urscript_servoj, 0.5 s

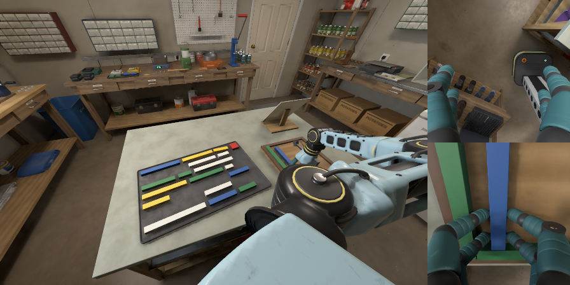R joints 82 130 -113 91 96 -61 78, 93 -662 40, 0 0 -100, -50 -87 0, 22, tips 19 -20 130, 19 19 130, -19 19 131, -19 -20 130. L joints 69 82 -44 107 -85 115 -64, 393 411 304, 0 0 -100, 0 -100 0, 112, tips 19 66 131, 19 -66 131, -19 -66 131, -19 66 131. Torso joints 727. Base. Head -47 42. Camera 108 -62 614, 50 -55 -67, -73 -68 0
servoj([1.4324, 2.2755, -1.9703, 1.5852, 1.6671, -1.0646, 1.3623]) # right
rq_move(204) # right
set_thumb([0.019, -0.020, 0.130]) # right
set_index([0.019, 0.019, 0.130]) # right
set_middle([-0.019, 0.019, 0.131]) # right
set_ring([-0.019, -0.020, 0.130]) # right
servoj([1.2112, 1.4256, -0.7721, 1.8740, -1.4822, 2.0084, -1.1229]) # left
rq_move(0) # left
set_thumb([0.019, 0.066, 0.131]) # left
set_index([0.019, -0.066, 0.131]) # left
set_middle([-0.019, -0.066, 0.131]) # left
set_ring([-0.019, 0.066, 0.131]) # left
set_torso([0.727])
set_base([0.000, 0.000, 0.0000])
set_head([-0.8247, 0.7325])

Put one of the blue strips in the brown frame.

servoj([1.5357, 2.2509, -1.9823, 1.3890, 1.8986, -1.2304, 1.1235]) # right
rq_move(194) # right
set_thumb([0.019, -0.021, 0.130]) # right
set_index([0.019, 0.022, 0.131]) # right
set_middle([-0.019, 0.021, 0.131]) # right
set_ring([-0.019, -0.021, 0.130]) # right
set_base([0.000, 0.000, 0.0002])
